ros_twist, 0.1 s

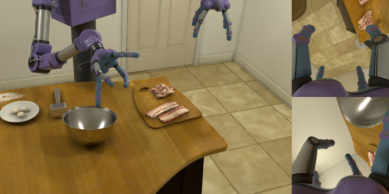R 722 -418 220, 90 -24 -37, 9 92 -39, 58, tips 0 -39 179, 145 0 158, 0 38 179, -146 0 158. L 787 140 323, 1 -3 -100, -13 -99 3, 195, tips 0 110 179, 110 0 179, 0 -110 179, -110 0 179. Camera 1646 -1333 982, -55 65 -53, 74 67 5

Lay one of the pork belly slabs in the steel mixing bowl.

right_twist: {linear: {x: -0.014, y: -0.025, z: -0.105}, angular: {x: 0.30, y: 0.58, z: -0.10}}
right_gripper: {position: 0.058}
right_thumb: {thumb_x: 0.000, thumb_y: 0.000, thumb_z: 0.000}
right_index: {index_x: 0.000, index_y: 0.000, index_z: 0.000}
right_middle: {middle_x: 0.000, middle_y: 0.000, middle_z: 0.000}
right_ring: {ring_x: 0.000, ring_y: 0.000, ring_z: 0.000}
left_twist: {linear: {x: 0.000, y: -0.001, z: 0.000}, angular: {x: 0.00, y: 0.00, z: 0.00}}
left_gripper: {position: 0.195}
left_thumb: {thumb_x: 0.000, thumb_y: 0.000, thumb_z: 0.000}
left_index: {index_x: 0.000, index_y: 0.000, index_z: 0.000}
left_middle: {middle_x: 0.000, middle_y: 0.000, middle_z: 0.000}
left_ring: {ring_x: 0.000, ring_y: 0.000, ring_z: 0.000}
